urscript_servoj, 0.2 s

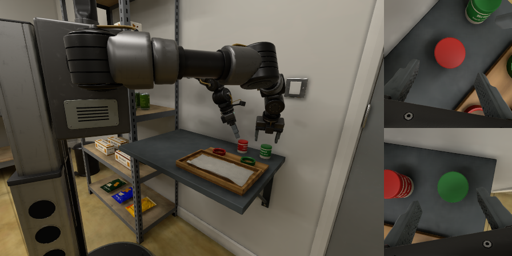R joints 92 12 -112 52 -46 15 92, 751 -118 103, 32 33 -89, 72 -69 0, 78. L joints 97 5 -116 70 -46 1 -56, 685 15 102, 36 -25 -90, -59 -80 -1, 78. Torso joints 718. Base. Camera 71 -685 377, 43 86 -27, 90 -44 3
servoj([1.6128, 0.2107, -1.9491, 0.9035, -0.8082, 0.2653, 1.6137]) # right
rq_move(75) # right
servoj([1.6962, 0.0810, -2.0326, 1.2296, -0.8000, 0.0118, -0.9839]) # left
rq_move(75) # left
set_torso([0.718])
set_base([0.000, 0.000, 0.0000])

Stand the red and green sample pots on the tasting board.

servoj([1.6063, 0.1800, -1.9516, 0.8440, -0.8170, 0.2768, 1.6240]) # right
servoj([1.6865, 0.0834, -2.0305, 1.1984, -0.7821, 0.0207, -0.9980]) # left
set_base([0.000, 0.000, 0.0001])
